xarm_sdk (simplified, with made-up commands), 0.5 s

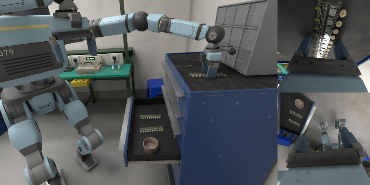R 550 88 629, 0 0 -100, 0 -100 0, 94. L 758 620 462, 0 0 -100, 66 -75 0, 70. Camera 1016 -80 719, -66 59 -46, 69 72 -6
right.set_servo_cartesian([550.4, 87.5, 628.7, -180.0, 0.0, 0.0])
right.set_gripper_position(850)
left.set_servo_cartesian([757.6, 620.2, 462.4, -179.9, 0.0, 41.3])
left.set_gripper_position(633)

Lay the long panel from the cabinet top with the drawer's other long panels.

right.set_servo_cartesian([550.5, 87.4, 628.6, -180.0, 0.0, 0.0])
left.set_servo_cartesian([757.7, 620.2, 462.5, -180.0, 0.0, 41.3])
left.set_gripper_position(371)
